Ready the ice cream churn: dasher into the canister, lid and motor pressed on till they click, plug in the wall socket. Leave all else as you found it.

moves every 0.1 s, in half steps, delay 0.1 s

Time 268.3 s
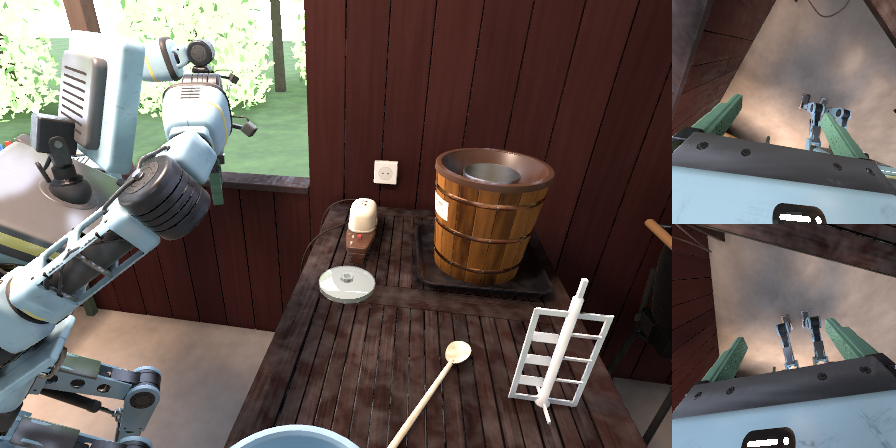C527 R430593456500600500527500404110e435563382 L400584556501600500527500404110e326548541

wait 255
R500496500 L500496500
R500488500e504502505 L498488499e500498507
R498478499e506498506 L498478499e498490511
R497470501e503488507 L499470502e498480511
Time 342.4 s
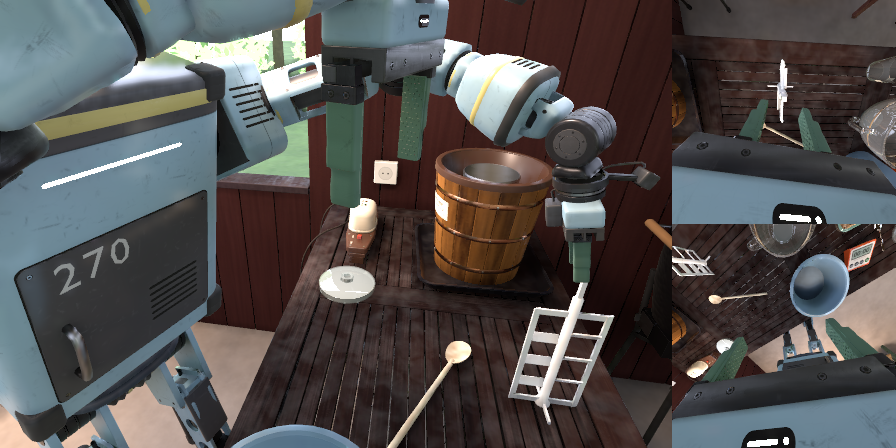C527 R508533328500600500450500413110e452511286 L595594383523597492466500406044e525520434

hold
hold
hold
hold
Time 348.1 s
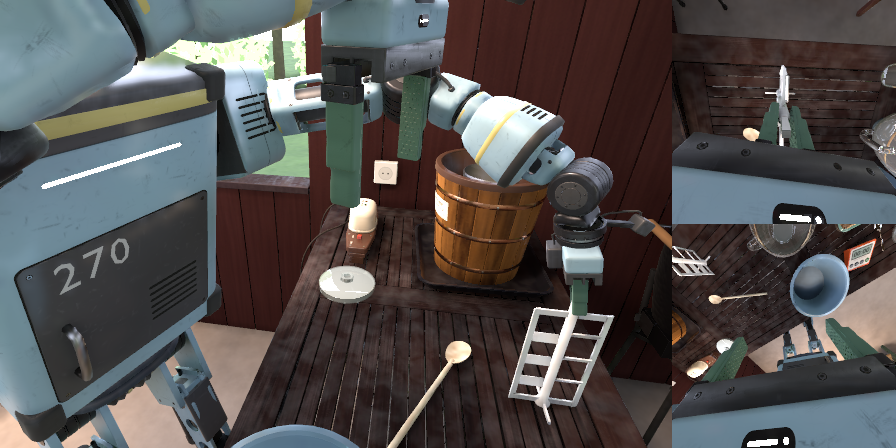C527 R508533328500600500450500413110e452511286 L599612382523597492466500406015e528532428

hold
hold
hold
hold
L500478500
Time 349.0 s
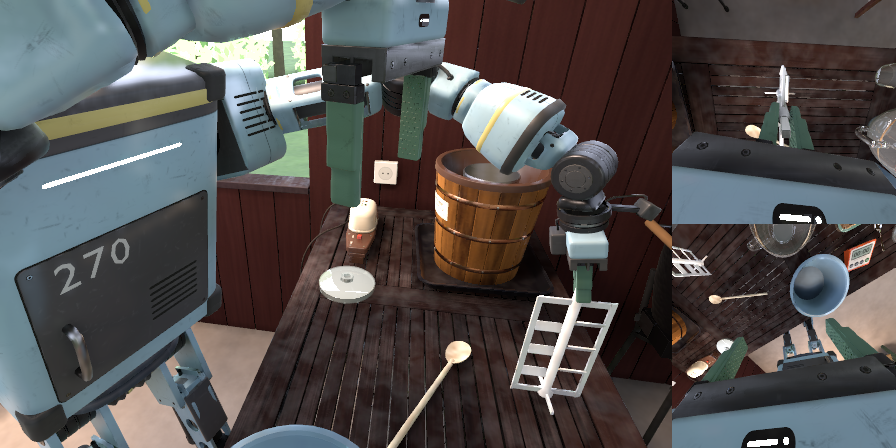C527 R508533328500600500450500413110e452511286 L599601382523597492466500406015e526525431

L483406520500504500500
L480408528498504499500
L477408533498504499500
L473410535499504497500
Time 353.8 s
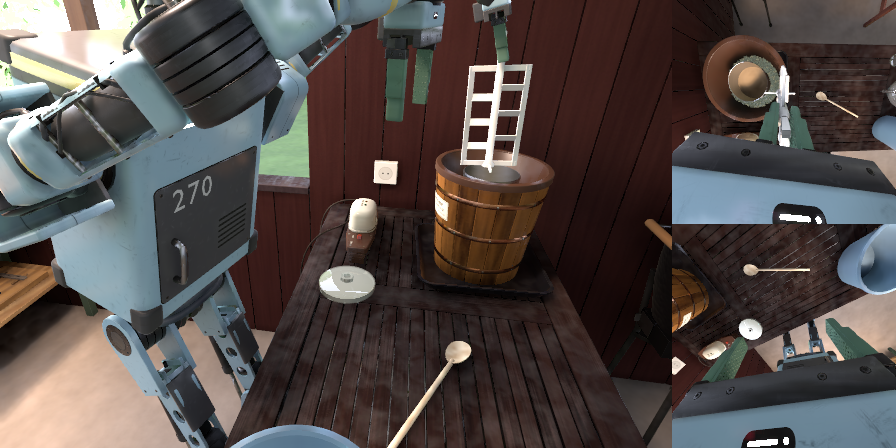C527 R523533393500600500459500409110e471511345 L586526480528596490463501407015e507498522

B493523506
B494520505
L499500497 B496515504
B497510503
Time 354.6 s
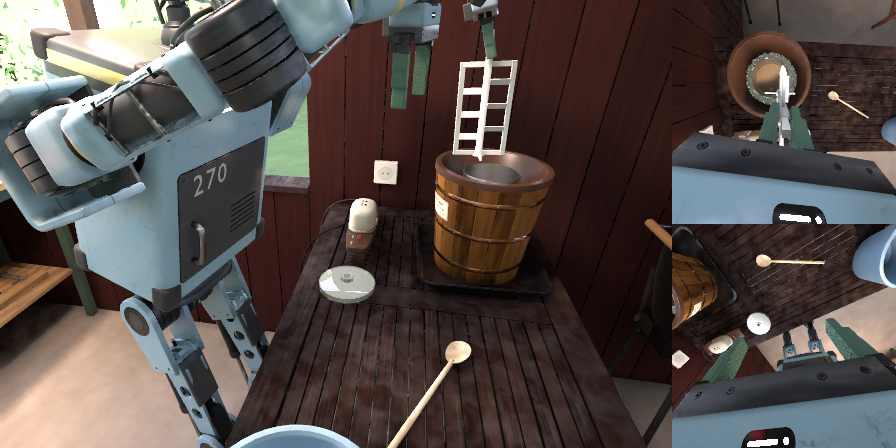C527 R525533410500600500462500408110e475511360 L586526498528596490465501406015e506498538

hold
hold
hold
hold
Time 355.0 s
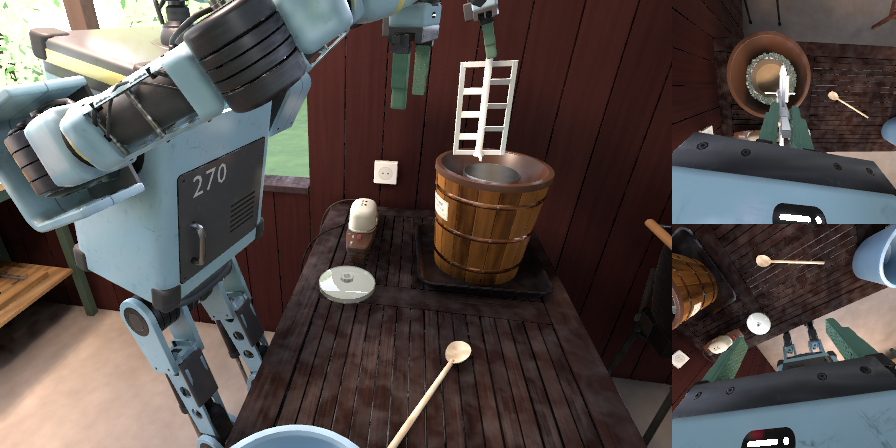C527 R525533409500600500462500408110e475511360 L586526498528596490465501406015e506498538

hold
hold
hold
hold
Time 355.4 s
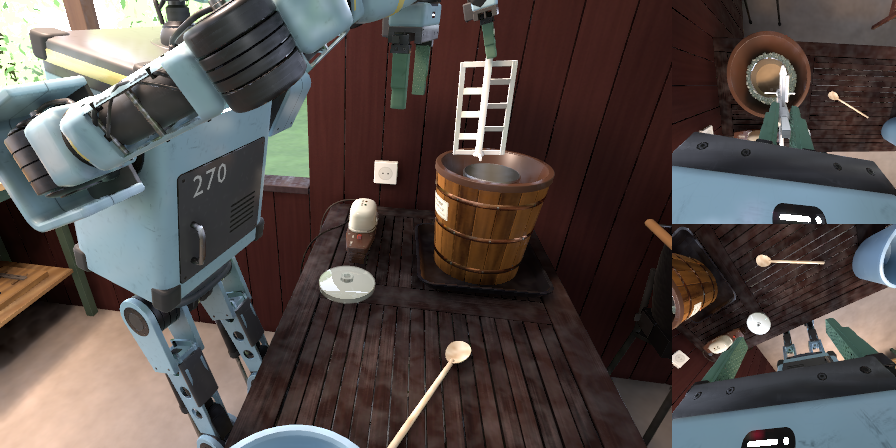C527 R525533409500600500462500408110e475511360 L586526498528596490465501406015e506498538

hold
hold
hold
hold
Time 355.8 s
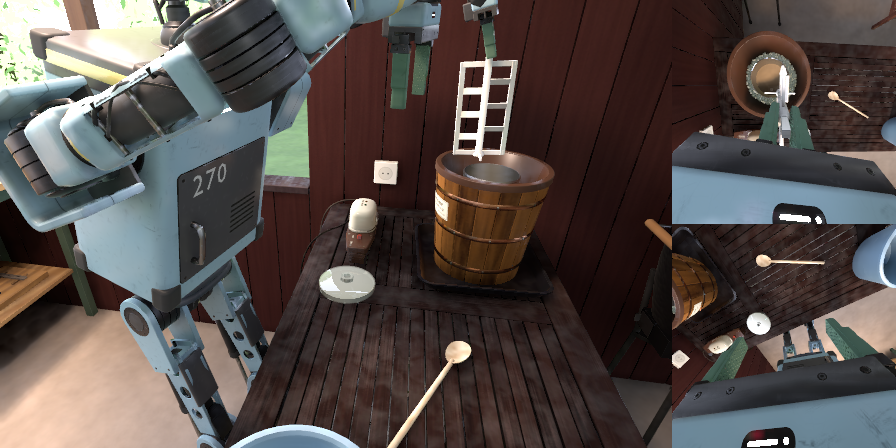C527 R525533409500600500462500408110e475511360 L586526498528596490465501406015e506498538

hold
hold
hold
hold
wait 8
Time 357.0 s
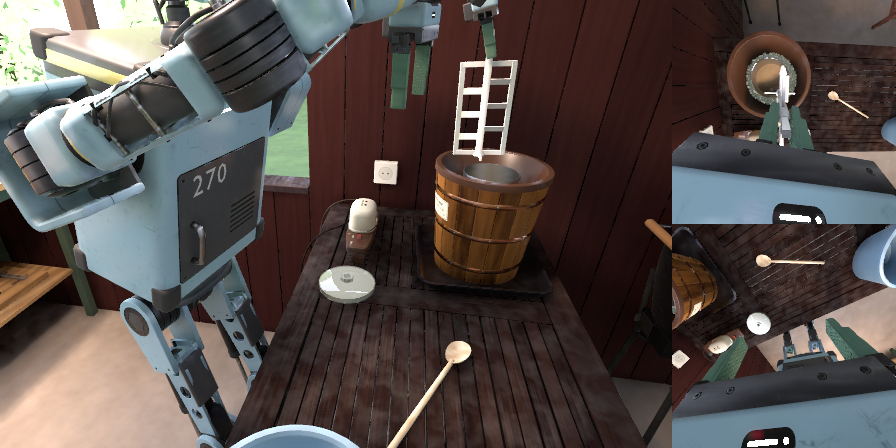C527 R525533409500600500462500408110e475511360 L586526498528596490465501406015e506498538

hold
hold
hold
hold
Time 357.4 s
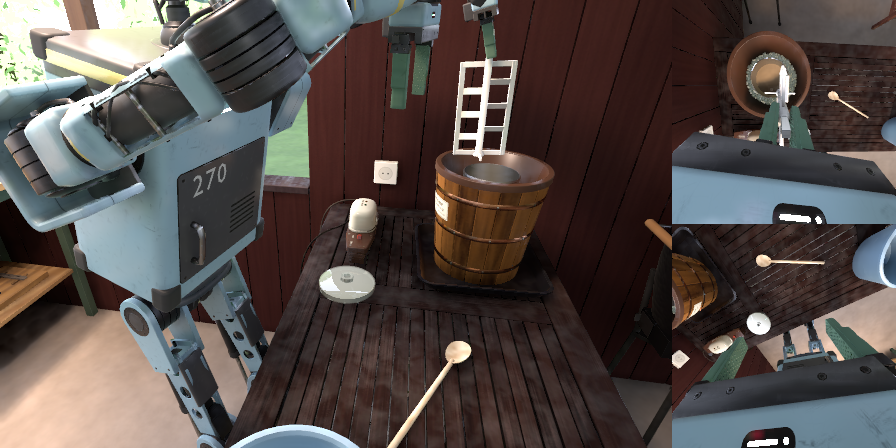C527 R525533409500600500462500408110e475511360 L586526498528596490465501406015e506498538

hold
hold
hold
hold
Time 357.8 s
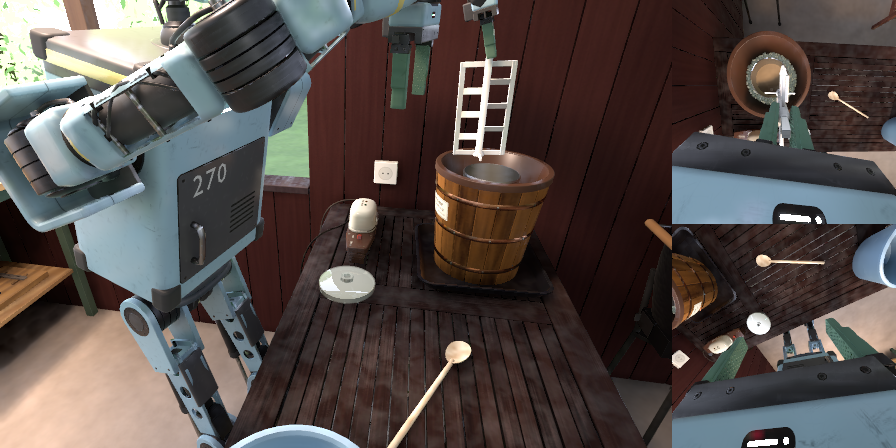C527 R525533409500600500462500408110e475511360 L586526498528596490465501406015e506498538

hold
hold
hold
hold
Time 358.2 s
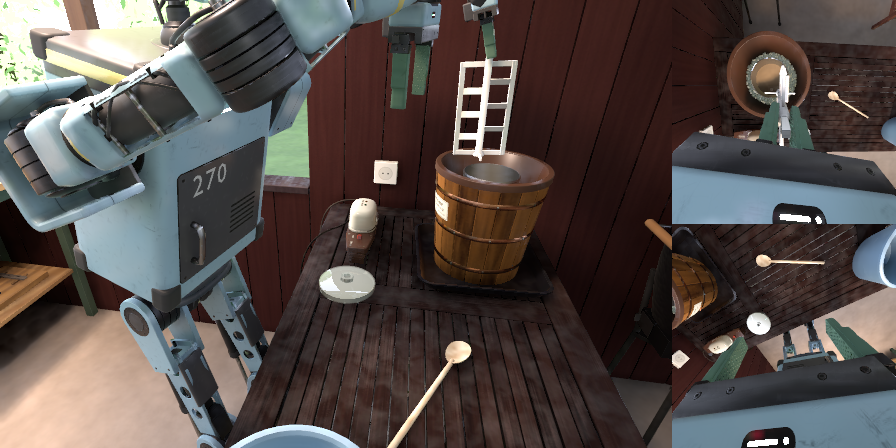C527 R525533409500600500462500408110e475511360 L586526498528596490465501406015e506498538

hold
hold
hold
hold
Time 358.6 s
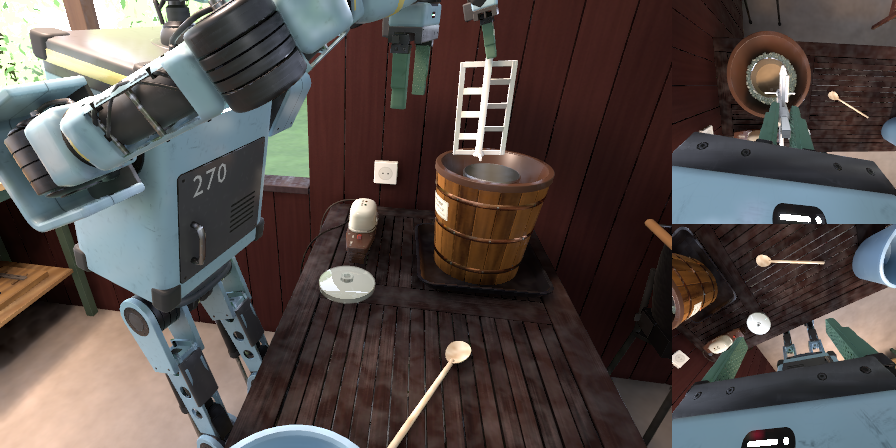C527 R525533409500600500462500408110e475511360 L586526498528596490465501406015e506498538

hold
hold
hold
hold
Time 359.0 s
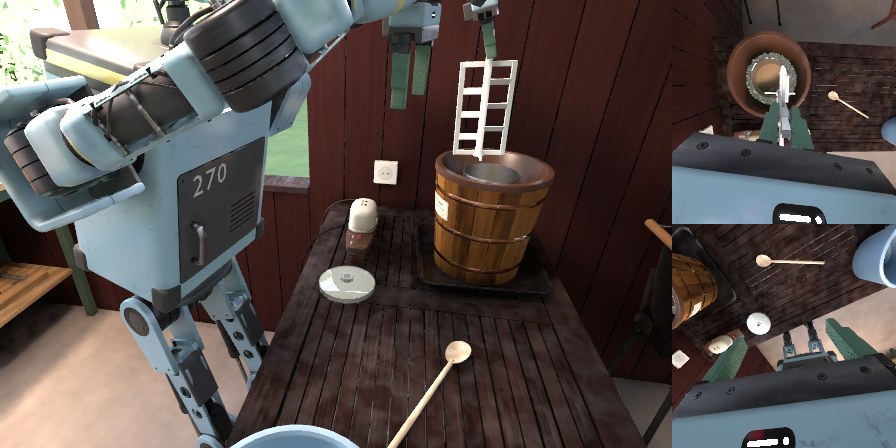C527 R525533409500600500462500408110e475511360 L586526498528596490465501406015e506498538

hold
hold
hold
hold
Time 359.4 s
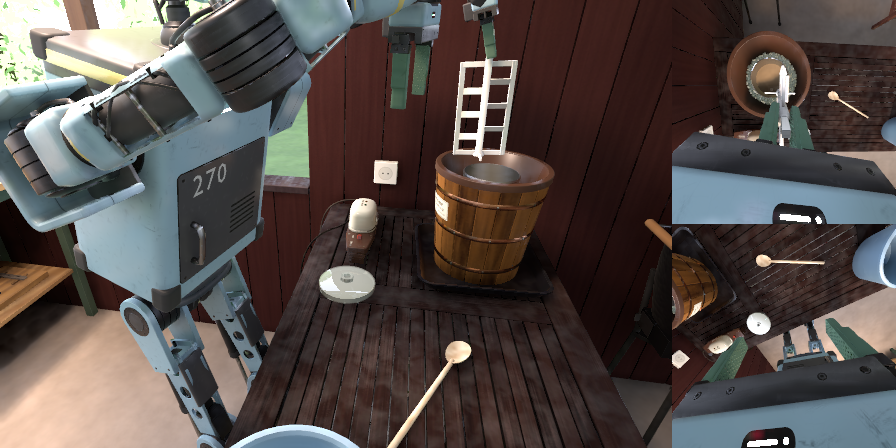C527 R525533409500600500462500408110e475511360 L586526498528596490465501406015e506498538

hold
hold
hold
hold
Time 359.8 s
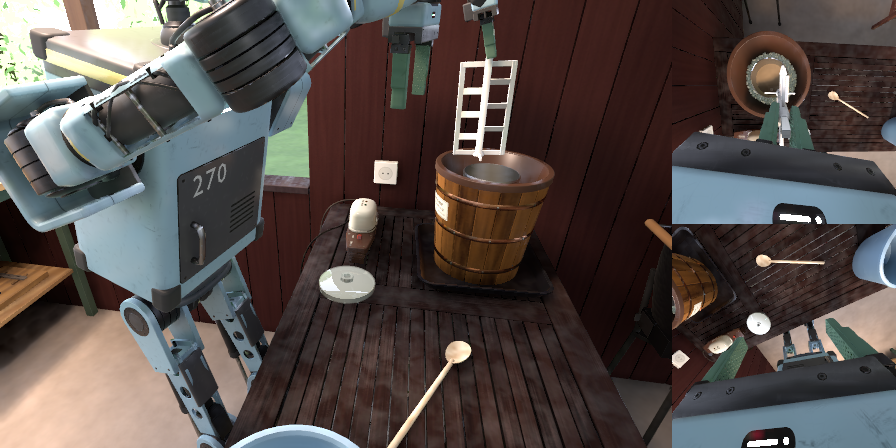C527 R525533409500600500462500408110e475511360 L586526498528596490465501406015e506498538

hold
hold
hold
hold
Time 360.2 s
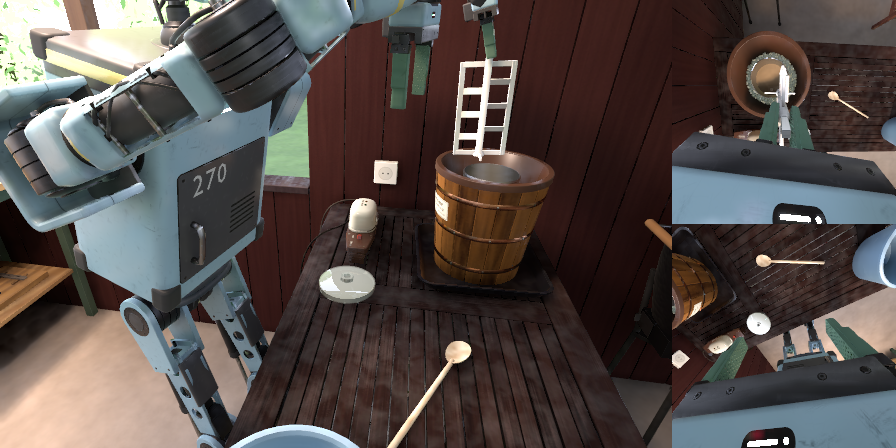C527 R525533409500600500462500408110e475511360 L586526498528596490465501406015e506498538

hold
hold
hold
hold
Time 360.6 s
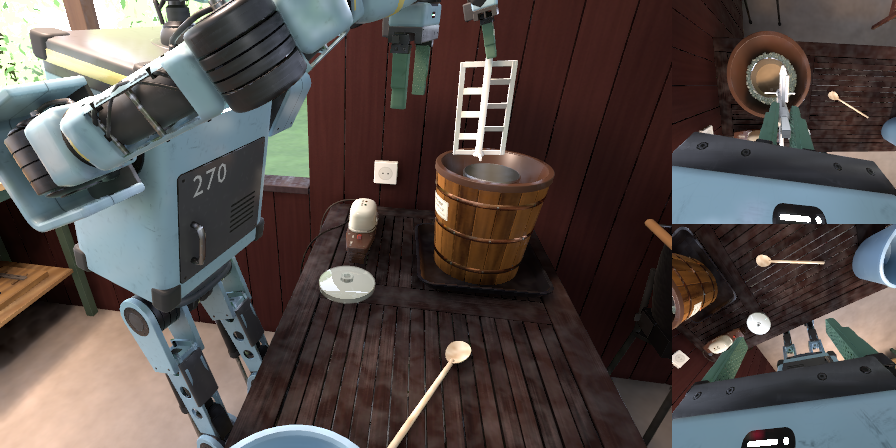C527 R525533409500600500462500408110e475511360 L586526498528596490465501406015e506498538

hold
hold
hold
hold
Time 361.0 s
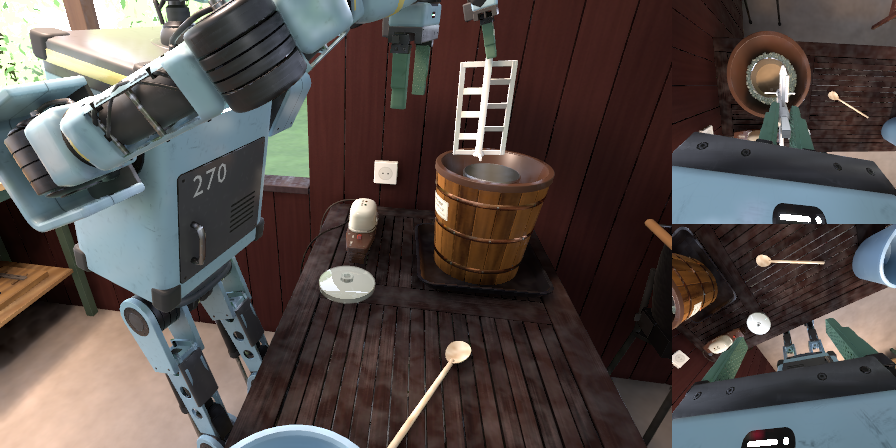C527 R525533409500600500462500408110e475511360 L586526498528596490465501406015e506498538

hold
hold
hold
hold
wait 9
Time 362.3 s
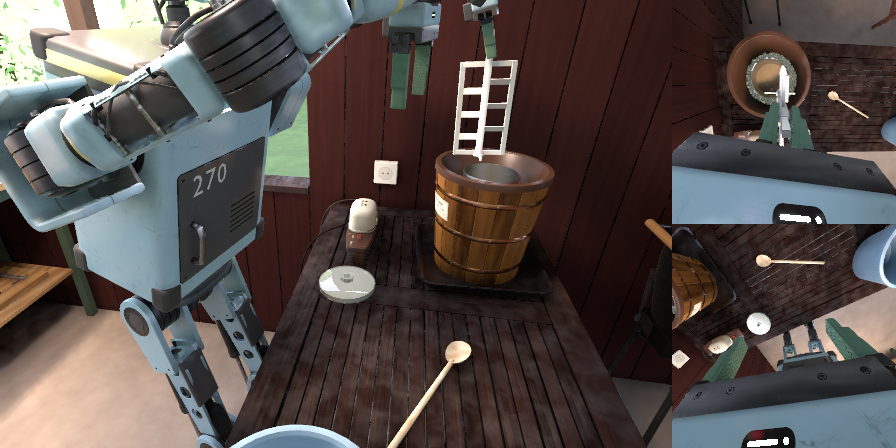C527 R525533409500600500462500408110e475511360 L586526498528596490465501406015e506498538

hold
L516508508
L533518519
L543526523
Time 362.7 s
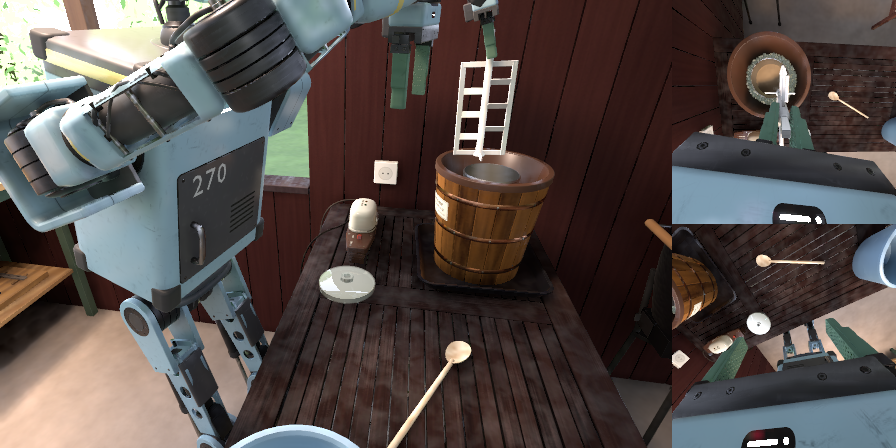C527 R525533409500600500462500408110e475511360 L588527499528596490465501406015e508499537

L547526523
L541526521
L532524516500498500500
L521524511
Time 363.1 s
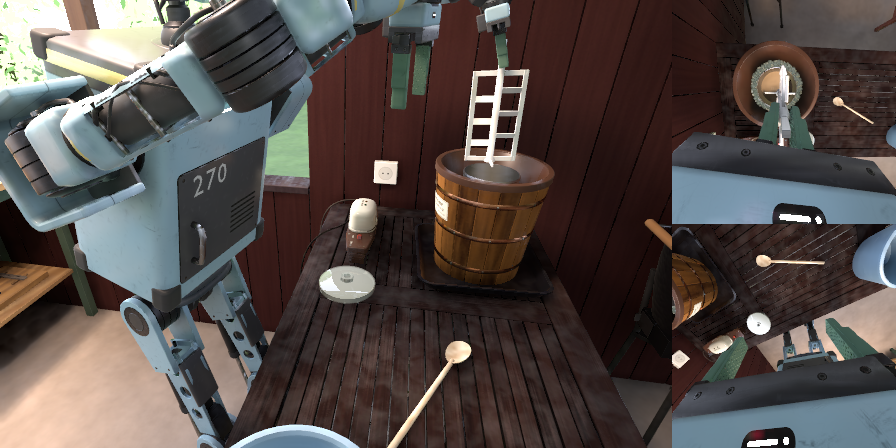C527 R525533409500600500462500408110e475511360 L597533504528596491465501406015e512502533

L511526505500500500500
L506528502
L503532499
L503540499501500503500
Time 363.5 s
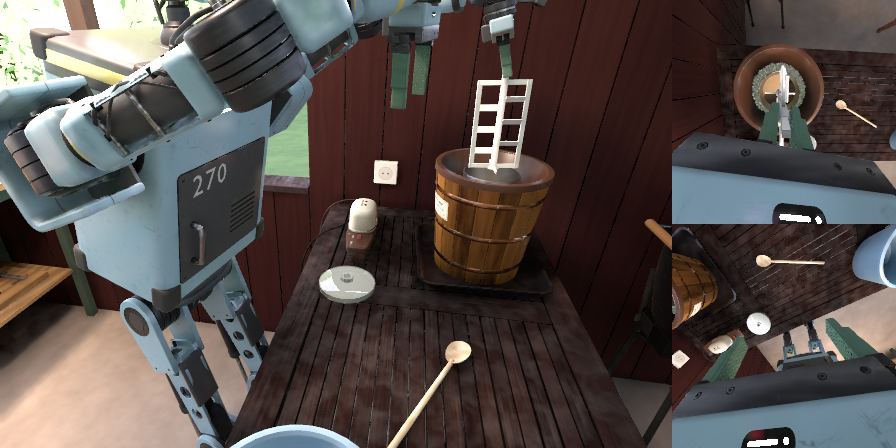C527 R525533409500600500462500408110e475511360 L600538505528596491466501406015e513504534

L504550498
L507556497501500503500
L506560499502500504500
L506568499
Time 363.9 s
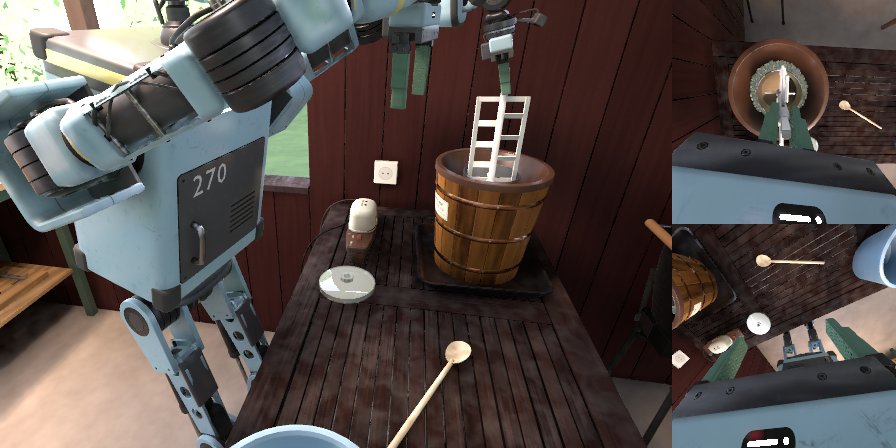C527 R525533409500600500462500408110e475511360 L601551504526596491466501406015e515508535

L506578499501500503500
L506586499
L504590498501500503500
L501594498
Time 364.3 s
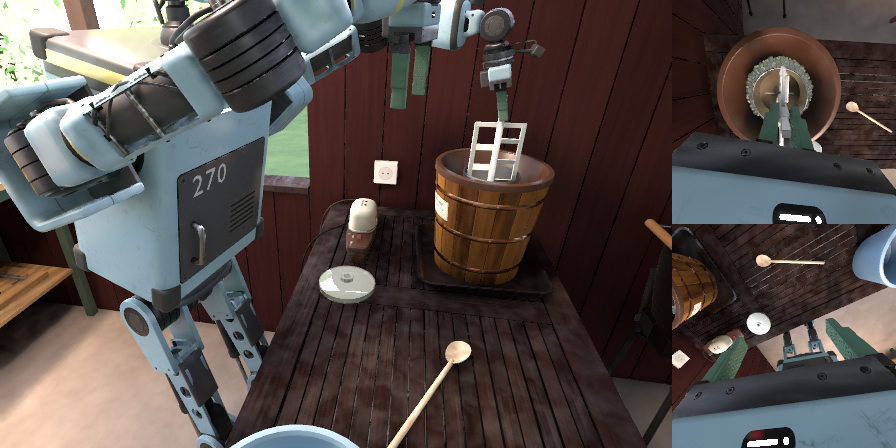C527 R525533409500600500462500408110e475511360 L602568504524597492466501406015e518515537

L500598500
L499598502
L500590500
L500572500
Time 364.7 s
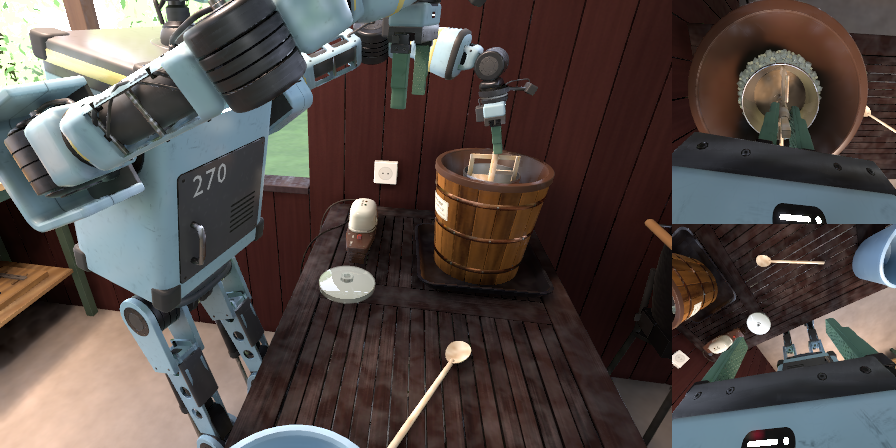C527 R525533409500600500462500408110e475511360 L602589504523597492466501406015e520522538

L500556500
L500540500
L500530500
L500516500
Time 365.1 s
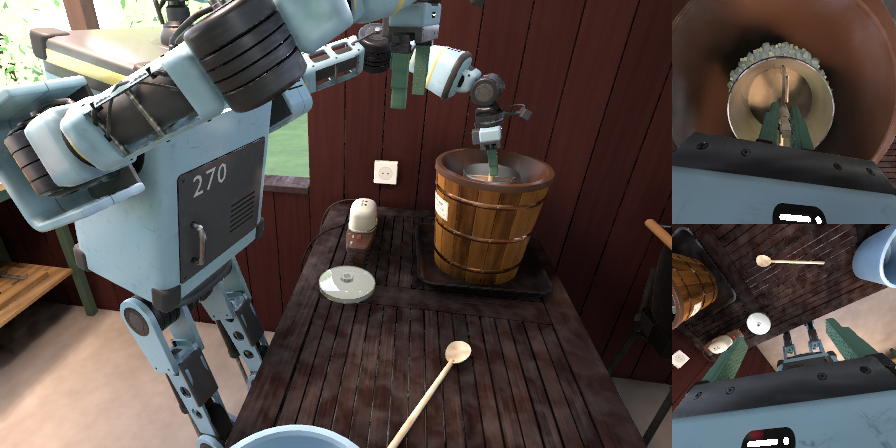C527 R525533409500600500462500408110e475511360 L602601504523597492466501406015e522526537

hold
hold
hold
hold
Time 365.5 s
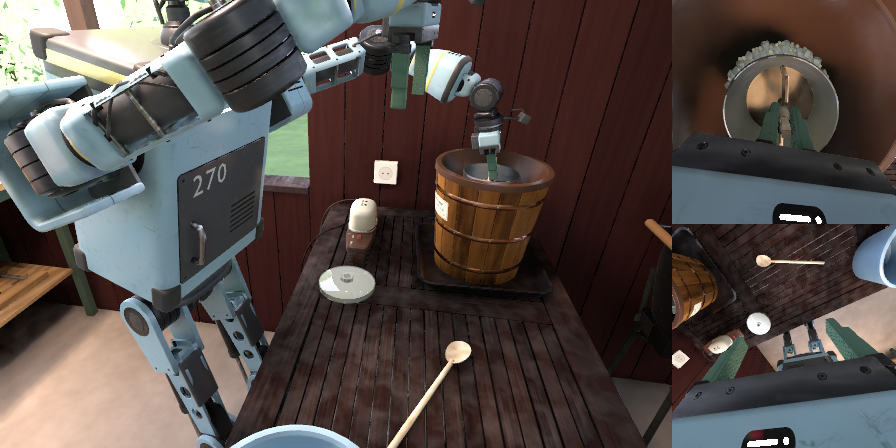C527 R525533409500600500462500408110e475511360 L602602504523597492466501406015e522526537

hold
hold
hold
hold
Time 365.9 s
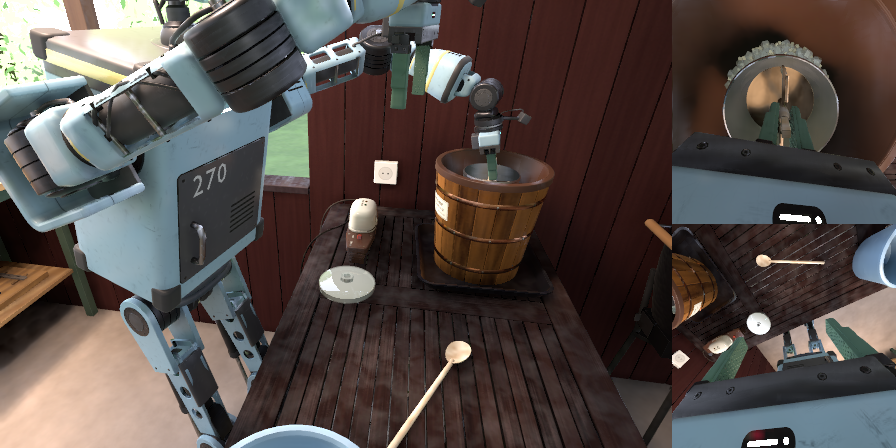C527 R525533409500600500462500408110e475511360 L602602504523597492466501406015e522526537

hold
hold
hold
hold
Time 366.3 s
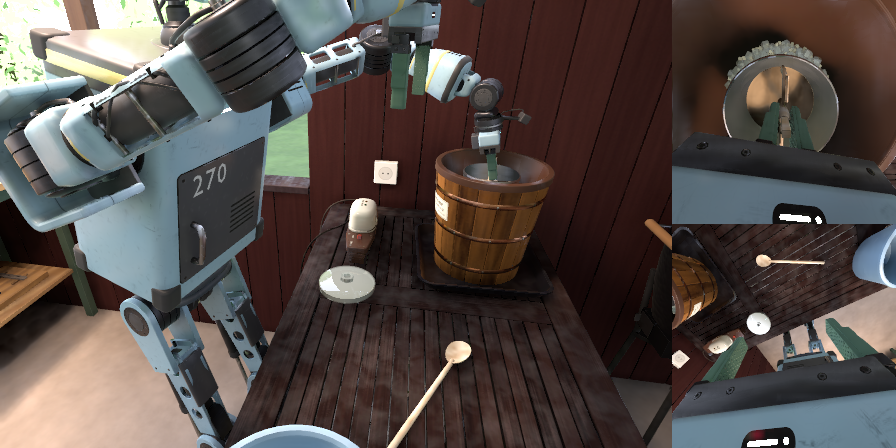C527 R525533409500600500462500408110e475511360 L602602504523597492466501406015e522526537

hold
hold
hold
hold
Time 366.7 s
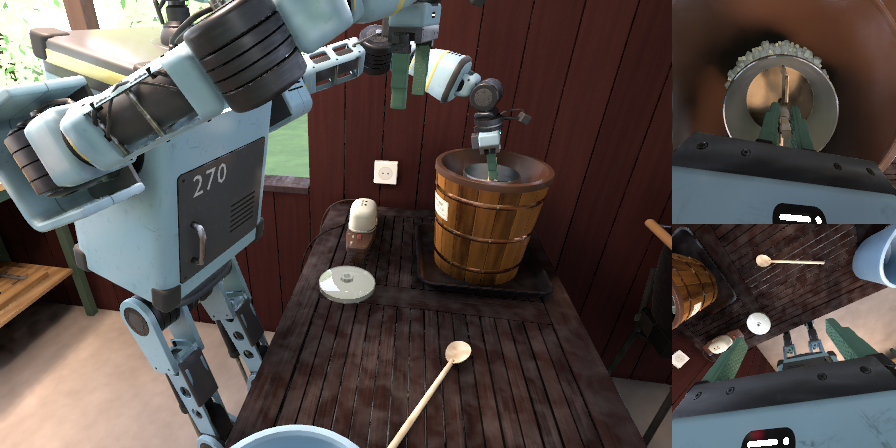C527 R525533409500600500462500408110e475511360 L602602504523597492466501406015e522526537

hold
hold
hold
hold
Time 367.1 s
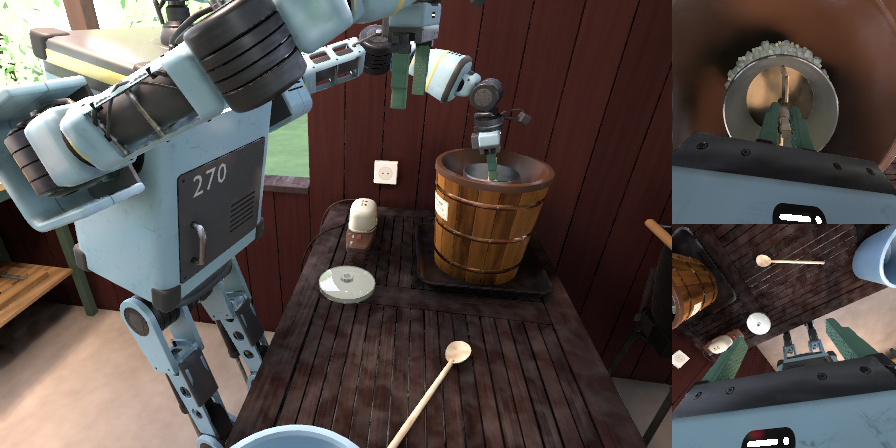C527 R525533409500600500462500408110e475511360 L602602504523597492466501406015e522526537

hold
hold
hold
hold
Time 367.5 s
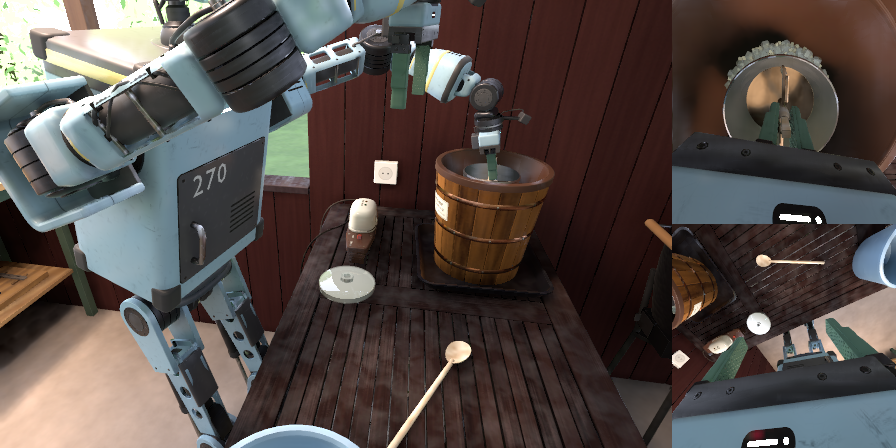C527 R525533409500600500462500408110e475511360 L602602504523597492466501406015e522526537

hold
hold
hold
hold
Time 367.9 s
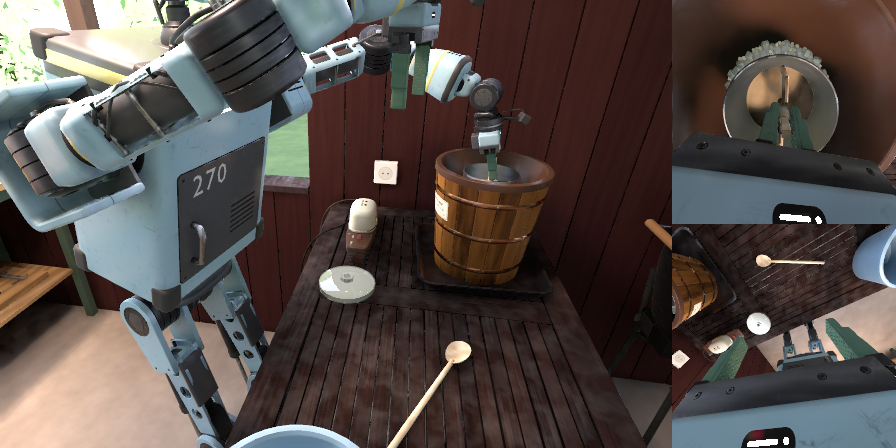C527 R525533409500600500462500408110e475511360 L602602504523597492466501406015e522526537

hold
hold
hold
hold
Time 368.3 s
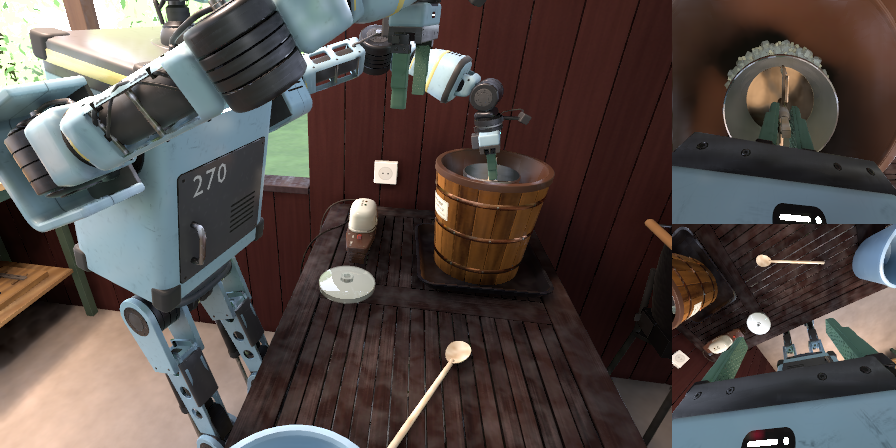C527 R525533409500600500462500408110e475511360 L602602504523597492466501406015e522526537

hold
hold
hold
hold
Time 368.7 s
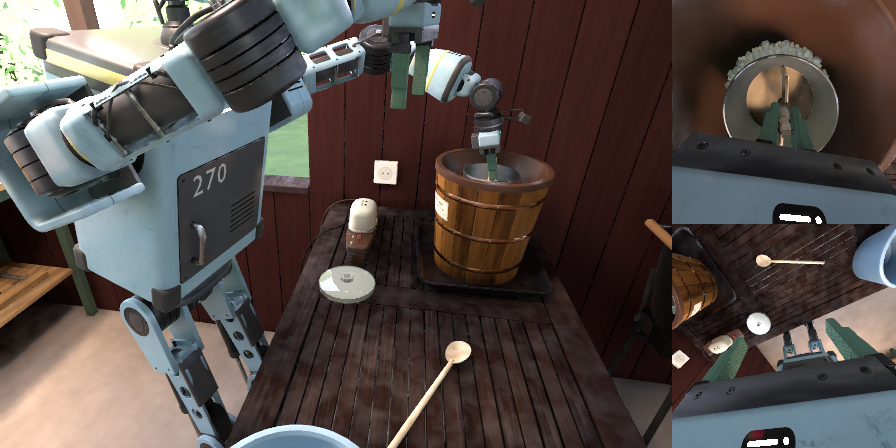C527 R525533409500600500462500408110e475511360 L602602504523597492466501406015e522526537

hold
hold
hold
hold
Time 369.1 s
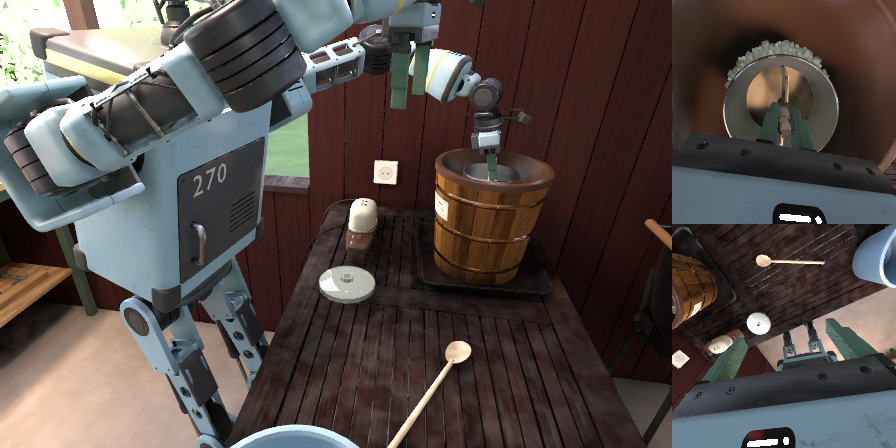C527 R525533409500600500462500408110e475511360 L602602504523597492466501406015e522526537

hold
hold
hold
hold
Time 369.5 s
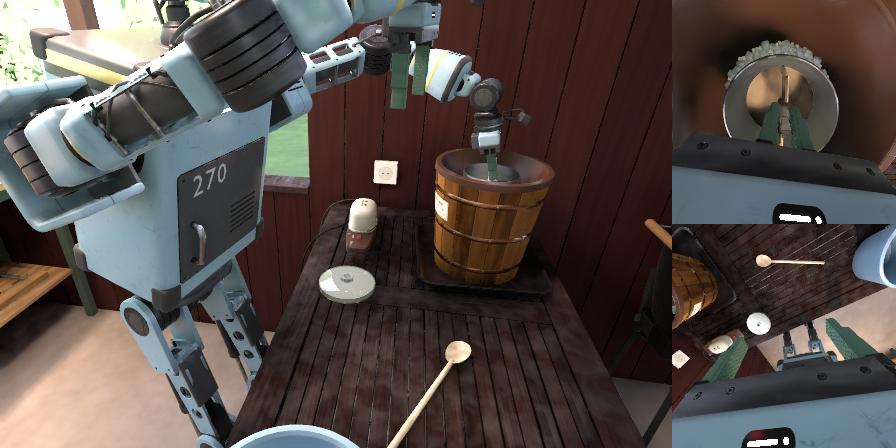C527 R525533409500600500462500408110e475511360 L602602504523597492466501406015e522526537

hold
hold
hold
hold
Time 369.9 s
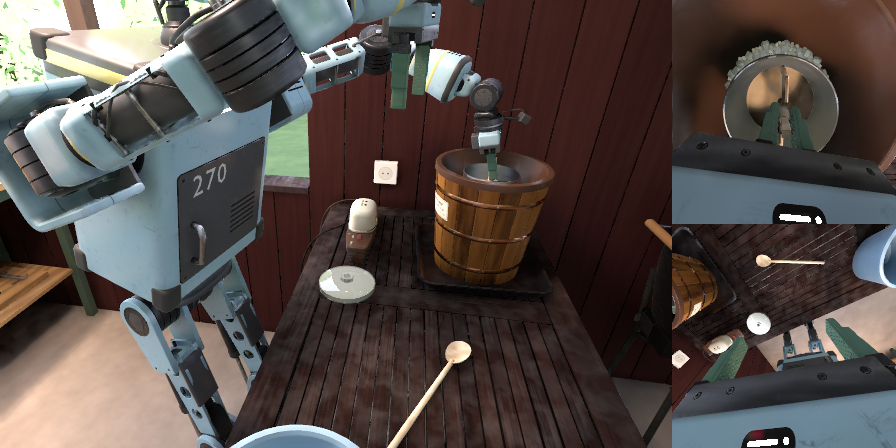C527 R525533409500600500462500408110e475511360 L602602504523597492466501406015e522526537

hold
hold
hold
hold
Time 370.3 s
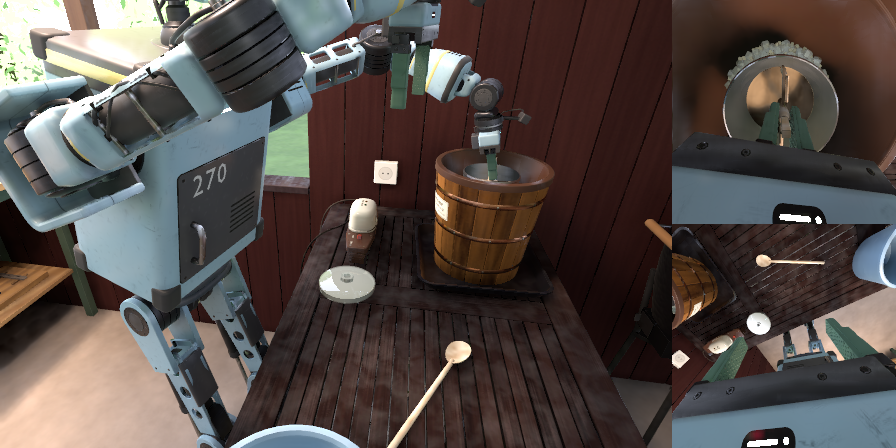C527 R525533409500600500462500408110e475511360 L602602504523597492466501406015e522526537

hold
hold
hold
hold
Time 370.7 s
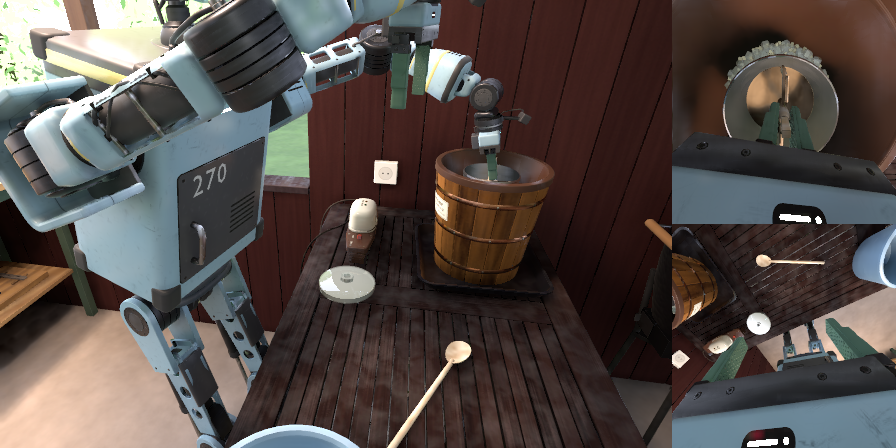C527 R525533409500600500462500408110e475511360 L602602504523597492466501406015e522526537

hold
hold
hold
hold
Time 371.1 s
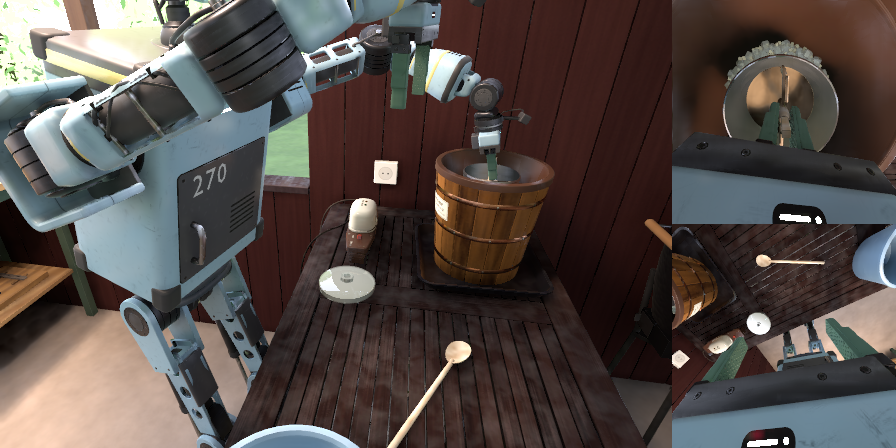C527 R525533409500600500462500408110e475511360 L602602504523597492466501406015e522526537

hold
hold
hold
hold
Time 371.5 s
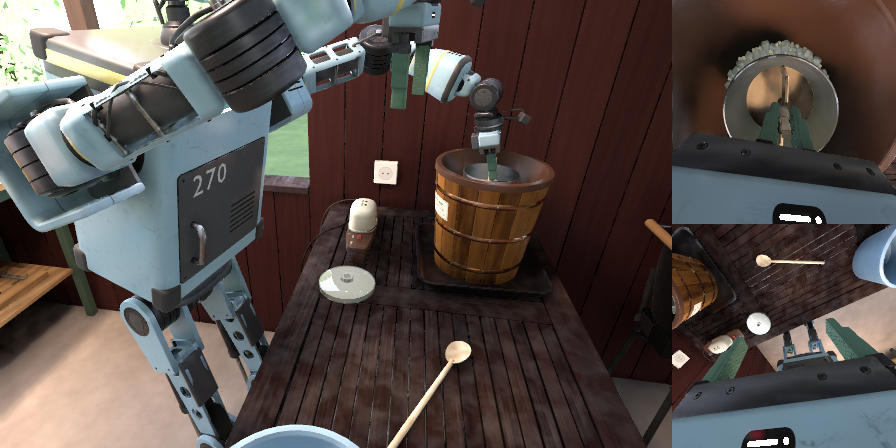C527 R525533409500600500462500408110e475511360 L602602504523597492466501406015e522526537

hold
hold
hold
hold
